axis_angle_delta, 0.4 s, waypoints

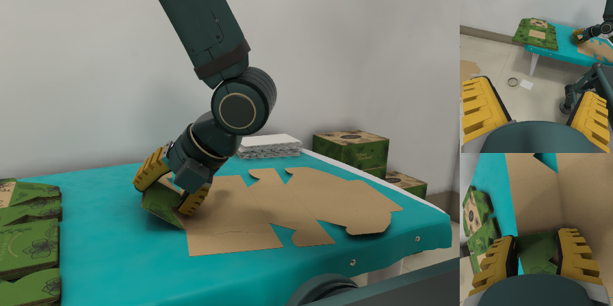R 157 -550 390, 41 -53 -74, -79 19 -58, 50. L 463 58 572, -2 -92 -39, -100 0 5, 87. Camera 277 -23 604, -38 -88 -28, -92 39 -1

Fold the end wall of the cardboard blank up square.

right position: -1.3 0.3 0.7; rotation: -0.25 -0.97 0.01 18.7; gripper: 4.3
left position: 0.0 0.0 0.0; gripper: 8.7
